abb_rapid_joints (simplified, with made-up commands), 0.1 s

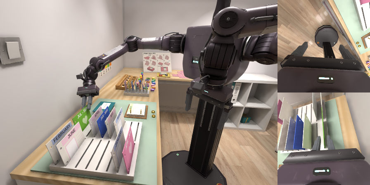R joints 88 62 -114 70 -27 37 -104, 629 -347 109, 41 59 -69, 69 -70 -19, 20. L joints 122 45 -115 117 -76 28 159, 397 161 222, -15 -10 -98, -1 -99 10, 110. Torso joints 718. Base. Camera 839 348 465, -59 -72 -36, -78 63 3
T_ROB_R: MoveAbsJ [88.5,61.6,-113.6,69.8,-26.8,36.8,-104.1], v10, fine, tool0;
T_ROB_R: g_MoveTo 20.3;
T_ROB_L: MoveAbsJ [121.6,45.0,-115.3,117.1,-75.7,28.4,159.0], v10, fine, tool0;
T_ROB_L: g_MoveTo 110.0;
Set_torso [717.7];
Set_base [0.0,0.0,0.0];

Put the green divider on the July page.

T_ROB_R: MoveAbsJ [88.6,61.8,-113.7,70.1,-26.7,36.4,-104.3], v20, fine, tool0;
T_ROB_R: g_MoveTo 0.3;
Set_base [0.1,0.1,0.0];
